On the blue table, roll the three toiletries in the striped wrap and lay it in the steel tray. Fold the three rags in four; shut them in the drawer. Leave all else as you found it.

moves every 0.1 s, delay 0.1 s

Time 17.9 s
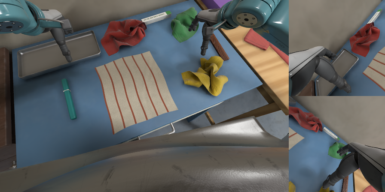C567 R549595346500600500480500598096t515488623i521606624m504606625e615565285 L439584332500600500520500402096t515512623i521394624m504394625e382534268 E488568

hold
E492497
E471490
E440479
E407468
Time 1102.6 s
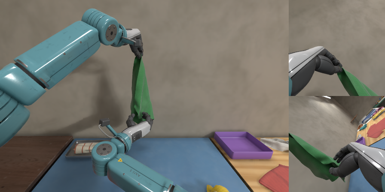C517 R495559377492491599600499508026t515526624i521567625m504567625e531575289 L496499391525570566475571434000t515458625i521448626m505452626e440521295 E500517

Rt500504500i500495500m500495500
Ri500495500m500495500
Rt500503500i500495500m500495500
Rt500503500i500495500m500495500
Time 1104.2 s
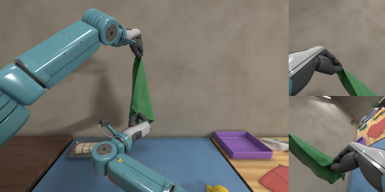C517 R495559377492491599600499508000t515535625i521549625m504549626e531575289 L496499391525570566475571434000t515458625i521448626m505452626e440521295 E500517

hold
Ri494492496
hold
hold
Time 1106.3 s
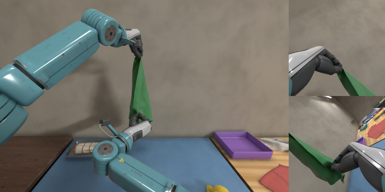C517 R496559377491493599600498509000t513537625i518549625m504548625e532576289 L495499391525570566475571434000t515458625i521448626m505452626e439521295 E500517

R516498495492494488500e536507508 L491513489498500501500
R518497495491494486500e536508506 L490514487
R519497494491494486500e534506505 L489514487
R519496495491494487500e533502504 L489515489498500500500
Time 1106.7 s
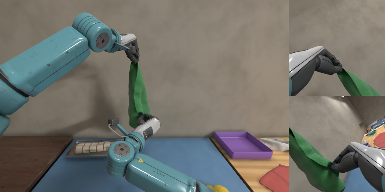C517 R503559375483508598597482518000t513537625i518549625m504548625e546578292 L491504386524572565474570433000t515458625i521448626m505452626e430525296 E500517

R518496495491494487500e532499503 L490513488
R518496495491494487500e530497503 L491513487498500501500
R517497495491494486500e529496502 L490513488498500501500
R516497495493494486500e528495501 L490513489
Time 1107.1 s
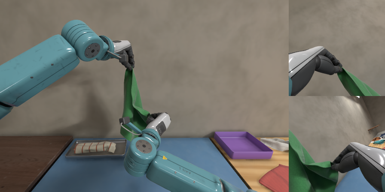C517 R510558372477525594590467530000t513537625i518549625m504548625e560578294 L487510380524573564474568431000t515458625i521448626m505452626e420529295 E500517

R514498494495494486500e527494500 L491514488498500500500e483505495
R511498493497493486500 L493513489497500501500
R509498493499493485500 L494512490497499501500
R508499494500492485500 L495514490497499501500
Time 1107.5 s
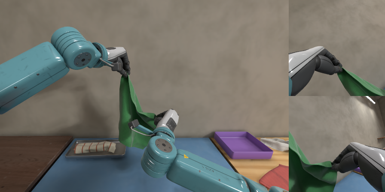C517 R515557369475536590577452541000t513537625i518549625m504548625e572576293 L483516376523575562474566429000t515458625i521448626m505452626e413532294 E500517

R508500494500492485500 L494514490497499501500
R508499493500492485500 L494513490497499501500
R508499493501492485500e525490495 L494512490498498501500
R508499494501492485500e525488495 L495513490498498501500
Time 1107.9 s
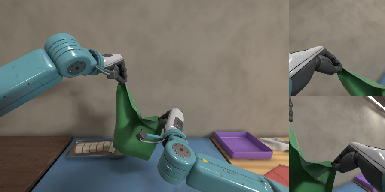C517 R519557366474542587559436549000t513536625i517549625m504548625e582574291 L481522371521578559474563427000t515458625i521447626m505452626e409534292 E500517

R508499494501492485500e524489494 L495514491497499501500
R507499493500492485500e523489493 L495514491496499501500
R507498493500492485500 L494512490497499501500
R508498493500492485500 L494512489497499501500
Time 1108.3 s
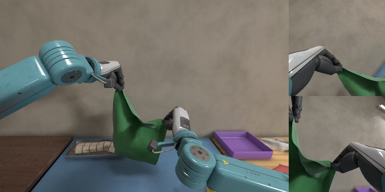C517 R522557363474547584538425554000t513536625i517549625m504548625e593569289 L479528367518580557475560424000t515458625i521447626m505452626e405536291 E500517

R508499494501492484500 L495513490497499501500
R508500494501492484500 L495514491497499500500
R507499493500492485500 L495514490497499501500
R507498493500492485500e519485489 L494513490497498501500
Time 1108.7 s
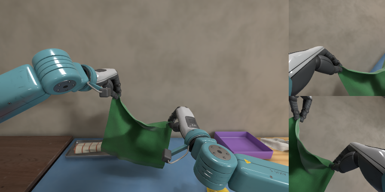C517 R525557360476552582513418556000t513536625i517549625m504548626e602565285 L476533363517583554476557421000t515458625i521447626m505452626e402538289 E500517

R507498493500493485500e519483489 L494513490
R507499490499493486500e516483489 L495514487498499501500
R505500486497494488500e514484490 L495516484497498501500
R504499479491497491500 L497518477496497501500
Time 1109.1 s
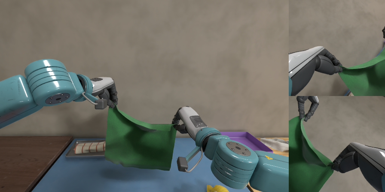C517 R528557356479558579490419557000t513536625i517549625m504548626e609558280 L474540358515584552477554419000t515458625i521447626m505452626e398541288 E500517

R503500473486500494500 L497521471496497501500
R502500469484502496500 L498522467496497501500e489503493
R502501468483502496500 L498523466496497501500
R502501468482502496500 L498523466496497501500
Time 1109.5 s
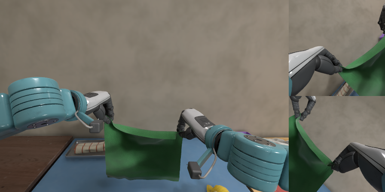C517 R530557344485574566483432572000t513536625i517549625m504548626e612551278 L472548345511587548480549415000t515458625i521447626m505452626e394543285 E500517

R501501469483502496500e498479501 L498523467496497501500
R500501474486501497500e496482501 L498518473496498501500
R501501482490501497500 L499513481497498501500
R501501491 L500507490
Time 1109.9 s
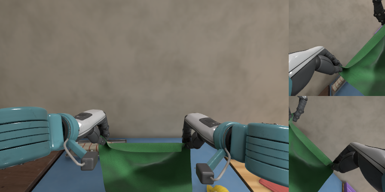C517 R530558332490587548482450585000t513536625i517549625m504548626e612543278 L471557332509589544483545412000t515458625i521447626m505452626e392545283 E500517

hold
R500500500499500500500 L499500500499500500500
hold
hold
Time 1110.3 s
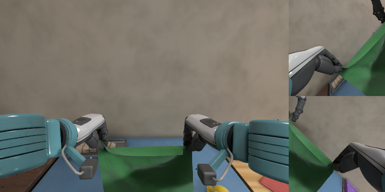C517 R530558330491588546482453587000t513536625i517549625m504548626e611542278 L471558330508590543483544412000t515458625i521447626m505452626e392545283 E500517

hold
hold
E500503
E500522
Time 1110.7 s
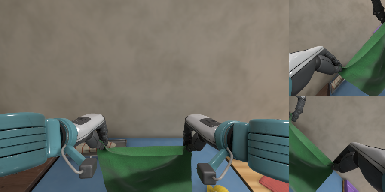C517 R530558330491588546482453587000t513536625i517549625m504548626e611542278 L471558331508590543483544412000t515458625i521447626m505452626e392545283 E500517

E500551
E500582
E500599
E500597
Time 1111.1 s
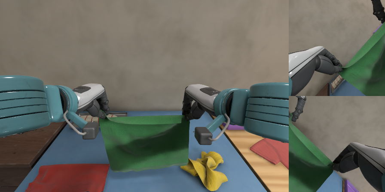C530 R530553331491588546482453587000t513536625i517549625m504548626e611537279 L471553331508590543483544412000t515458625i521447626m505452626e392540284 E500530

E500575
hold
hold
hold
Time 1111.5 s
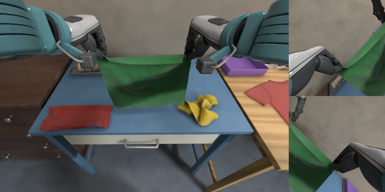C548 R530547334491588546482453587000t513536625i517549625m504548626e611530283 L471547335508590543483544412000t515458625i521447626m505452626e392533287 E500548

hold
hold
hold
hold
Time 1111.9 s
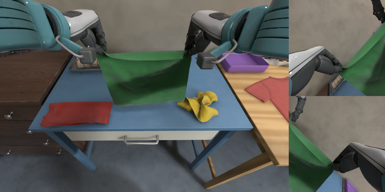C548 R530547334491588546482453587000t513536625i517549625m504548626e611530283 L471547335508590543483544412000t515458625i521447626m505452626e392533287 E500549

hold
R500505498501501500500 L500503499501499500500
R500512496 L500505497503499500500
R499519495502502501500 L500508495504498499500
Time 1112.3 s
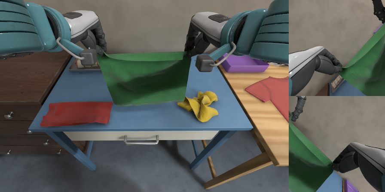C548 R530548334491588547482453586000t513536625i517549625m504548626e611530283 L471547334508590544484545412000t515458625i521447626m505452626e392533287 E500549

R499523495502503501500 L499511494505497499500
R499524500502502501500 L499515499504498500500
R499524506501501500500 L500519506502499500500
R500523512e500511500 L500521512
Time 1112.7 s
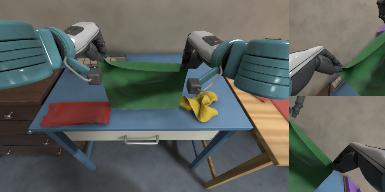C548 R530557333491587549486450585000t513536625i517549625m504548626e611536284 L471552334507587549487550414000t515458625i521447626m505452626e392537287 E500549

R500521515e500509500 L500521516
R500520517e500510500 L500520517
R500520518e499511501 L500520518
R500519518e498510501 L500519518e500508500
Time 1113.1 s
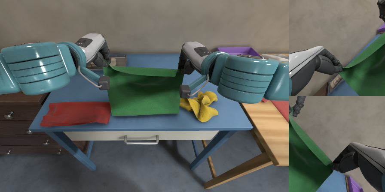C548 R530567340492587549486450585000t513536625i517549625m504548626e610541284 L471561340507587549487550414000t515458625i521447626m505452626e391543287 E500549

R500519517 L500519518e501508500
R500518517 L500519518e502509500
R500519518 L500520518e502510500
R500519518 L500520518e503510501
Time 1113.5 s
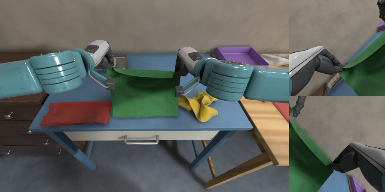C548 R530575347492587549486450586000t513536625i517549625m504548626e609545285 L471570348507587549487550414000t515458625i521447626m505452626e392546287 E500549

R500520517 L500520518e503510501
R500519517 L500519519e504509502
R500519518 L500519518e504509502
R501519518 L500519518e505509502
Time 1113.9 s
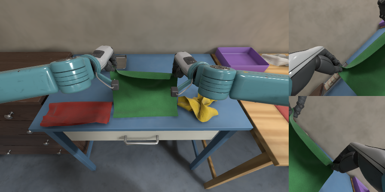C548 R530583355492587549486450586000t513536625i517549625m504548626e607549286 L471578356507587549487550414000t515458625i521447626m505452626e394550288 E500549

R500519518 L499519518e506509502
R500518517 L499519517e506509502
R500518514 L500519514e505509501
R500516504 L500517503e502509499
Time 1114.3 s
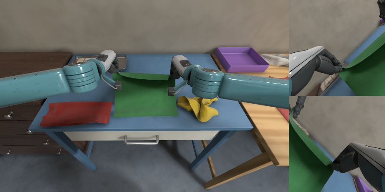C548 R530591362492587549486450586000t513536625i517549625m504548626e605553287 L471586363507587549487550414000t515458625i521447626m505452626e396554289 E500549

R500513493 L500515490e497509495
R501511485 L500514481e495509493
R501510483 L500513478e494508492
R500512482 L500515477e494509492
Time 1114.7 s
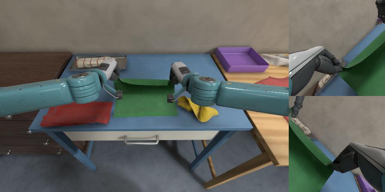C548 R530597359492587549486450585000t513536625i517549625m504548626e605556286 L471593359507587550487550414000t515458625i521447626m505452626e396558287 E500549

R500512482 L500516478e495510493
R500512481 L499516479e495510493
R500511482 L500515479e496510493
R500509486 L500512483e498508494
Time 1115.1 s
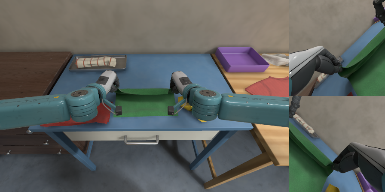C548 R530601351492587549486450585000t513536625i517549625m504548626e606559283 L471599350507586550487550414000t515458625i521447626m505452626e394562284 E500549

R500507490 L500509488e498506495
R500504494 L500505494e499503497
R500502498 L500502498e500501499
hold
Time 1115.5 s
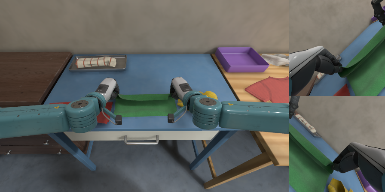C548 R530604348492587549486450585000t513536625i517549625m504548626e607562282 L471602345507586550487550414000t515458625i521447626m505452626e393565282 E500549

hold
L500500500
hold
R500500500 L500500499
R500502498 L500502497
R501504495499501500500 L500505494500499500500
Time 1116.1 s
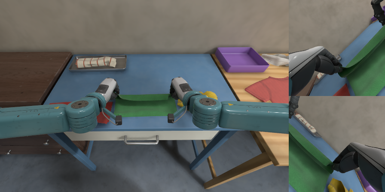C548 R530604348492587549486450585000t513536625i517549625m504548626e607562282 L471603345507587550487550414000t515458625i521447626m505452626e393565282 E500549

R501507492497502500500 L499508490499498500500
R501508489496502500500 L499510488498498500500
R501509488496501499500 L499510487498499500500
R501510488497502499500 L499510486498498500500
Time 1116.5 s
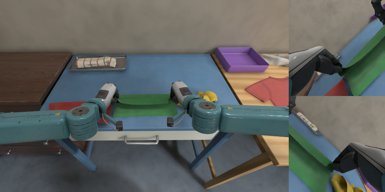C548 R530607344493589546488454588000t513536625i517549625m504548626e607563281 L470606341506587548489549413000t515458625i521447626m505452626e393567281 E500549

R501510489496502499500 L499511486498498501500e501505499
R501509488496502499500 L500511486498498501500e501504499
R501509488496502499500 L500510487498498500500e502506498
R500509488496502500500 L500510486498498500500e502507497
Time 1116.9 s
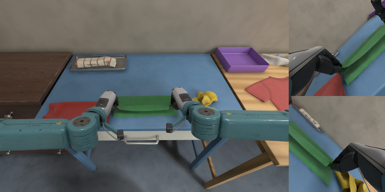C548 R531611338495591541489458590000t513536625i517549625m504548626e607565281 L470610335505589546491546412000t515458625i521447626m505452626e393569280 E500549

R500508490497501500500 L499509489498498500500
R500505493498501500500 L500506492
R501503496 L500504496
hold
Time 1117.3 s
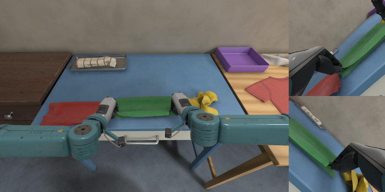C548 R531614334496593538491462592000t513536625i517549625m504548626e606567280 L470614330504590544493545411000t515458625i521447626m505452626e394572279 E500549

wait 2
Rt503517494i502489496m500496498 Lt502485494i499511495m500504497
R500500500t503508497i503499499m500504499 L499500499t501496497i499502498m499496499
R500500499t502497499i503512502m500513501 L499499498t500508499i499490500m499487500
R500500498t501493499i502516501m500514500 L499499497t500513500i499488500m500486500
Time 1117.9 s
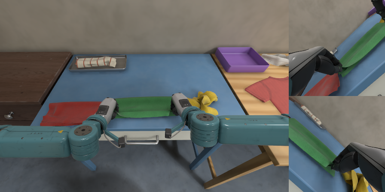C548 R531614334496593538491462592000t514536625i519549625m504549625e606567280 L470614330504590544493544411000t515458624i522447626m504450625e394572278 E500549

R500499498t501492500i501518501m500512500 L500500497t500514500i500489499m500488500
R500499498t500495500i501512499 L500500497t500507501i500495500m500495500
Ri500503499m500502500 Lt500502500i500499500
R499500499i500498499 L500500498i500501500
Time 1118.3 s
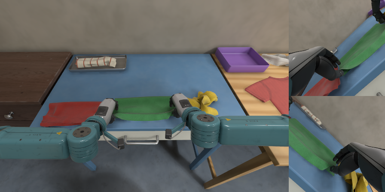C548 R531614334496593538491462592021t515529624i521566626m504564625e607567280 L470614329504590544493544411021t515471624i521435625m504436625e393572278 E500549

R499500499
hold
hold
hold
R501498499 L500498499
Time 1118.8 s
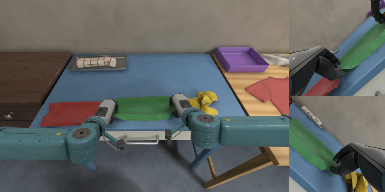C548 R531614333496593538491462592020t515529624i521564625m504564625e606567280 L470614328504590544493544411020t515471624i521436625m504436625e393573278 E500549

R501496499 L499495498
R501493498 L497492496
R501490498 L496490495
R502487498e503491502 L494487496
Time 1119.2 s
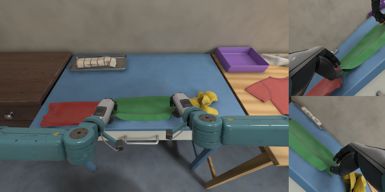C548 R531612333496593538491462592020t515529624i521564625m504564625e607566280 L469611327504590544493544411020t515471624i521436625m504436625e392572277 E500549

R502484498e503489503 L491484498
R500483499 L490483500500502501500
R498485500501500500500 L489484502499504501500
R496488501504499500500 L489486505498509501500
